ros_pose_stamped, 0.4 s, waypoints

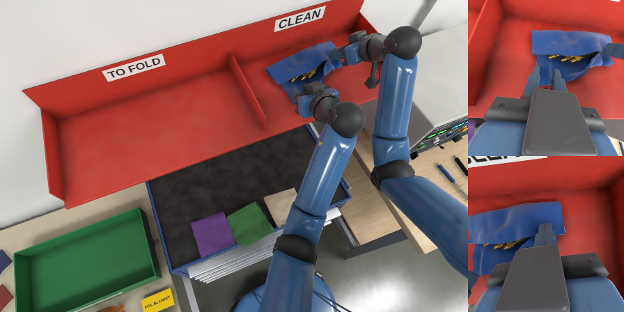R 728 -336 370, 70 9 -71, 13 -99 0, 0. L 644 -169 371, 82 -8 -56, -10 -100 0, 26. Base. Camera 244 177 991, 42 -15 -90, -38 -93 -2
right_pose: {position: {x: 0.7283, y: -0.3359, z: 0.3702}, orientation: {x: -0.922, y: -0.061, z: -0.383, w: 0.026}}
right_gripper: {position: 0.0000}
left_pose: {position: {x: 0.6439, y: -0.1688, z: 0.3709}, orientation: {x: 0.884, y: -0.041, z: 0.466, w: 0.024}}
left_gripper: {position: 0.0263}
base: {forward: 0.0000, left: 0.0000, turn_left: 0.000}

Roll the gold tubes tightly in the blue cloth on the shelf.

right_pose: {position: {x: 0.7277, y: -0.3368, z: 0.3539}, orientation: {x: -0.921, y: -0.060, z: -0.383, w: 0.026}}
right_gripper: {position: 0.0049}
left_pose: {position: {x: 0.6483, y: -0.1740, z: 0.3529}, orientation: {x: 0.890, y: -0.005, z: 0.455, w: 0.003}}
